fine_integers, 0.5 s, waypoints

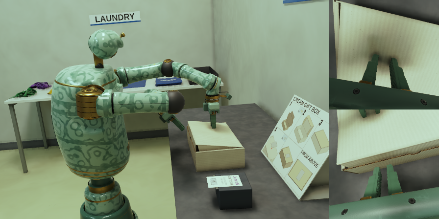R 411 73 120, 62 0 -79, 0 -100 0, 13. L 566 79 117, -1 -1 -100, 0 -100 1, 23. Base. Camera 347 -1405 638, -1 96 -27, 100 -1 -8
41070,7324,11964,29674,-66,10268,1280,56551,7932,11711,31342,70,-98,2343,0,0,0

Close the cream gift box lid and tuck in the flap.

41144,7344,11943,29668,2,10209,1280,56565,7986,12072,31338,-5,-50,2358,-59,-1,-1
